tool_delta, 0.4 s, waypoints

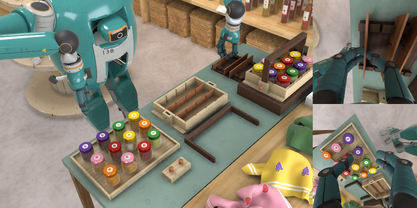R -297 717 860, 1 100 0, -20 0 98, 54, tips 0 -36 145, 12 35 146, -12 35 146. L 243 867 1319, -11 99 10, 68 15 -71, 2, tips 0 10 146, 12 -8 147, -12 -9 147. Base. Camera 1711, -5 65 76, 100 8 0

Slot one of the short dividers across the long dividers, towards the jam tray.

R500500500500500500501t500500500i500500500m500500500 L493497470500501504498t500476486i500520490m500519491
